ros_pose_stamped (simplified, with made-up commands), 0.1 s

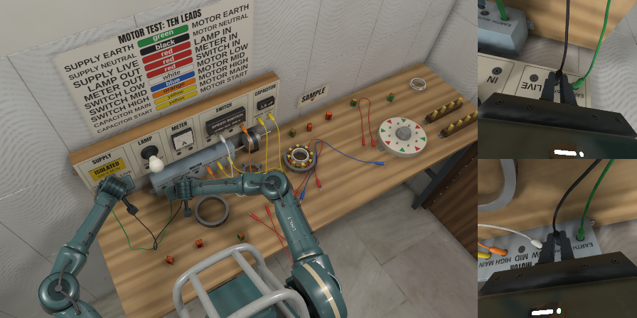R 650 -61 62, 57 0 -82, 0 100 0, 12. L 673 132 194, 57 0 -82, -1 100 0, 12. Base. Camera -80 70 1288, 50 -27 -83, -48 -88 -1
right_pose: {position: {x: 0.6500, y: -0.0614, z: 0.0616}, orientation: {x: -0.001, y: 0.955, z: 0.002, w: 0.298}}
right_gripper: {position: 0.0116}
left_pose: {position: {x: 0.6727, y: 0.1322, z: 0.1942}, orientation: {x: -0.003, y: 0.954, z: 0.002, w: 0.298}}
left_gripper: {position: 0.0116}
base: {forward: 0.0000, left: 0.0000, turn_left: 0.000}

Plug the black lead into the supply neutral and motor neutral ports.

right_pose: {position: {x: 0.6575, y: -0.0621, z: 0.0616}, orientation: {x: 0.000, y: 0.954, z: 0.001, w: 0.301}}
right_gripper: {position: 0.0000}
left_pose: {position: {x: 0.6798, y: 0.1328, z: 0.1942}, orientation: {x: -0.003, y: 0.953, z: 0.000, w: 0.302}}
left_gripper: {position: 0.0000}
base: {forward: 0.0002, left: 0.0000, turn_left: 0.000}
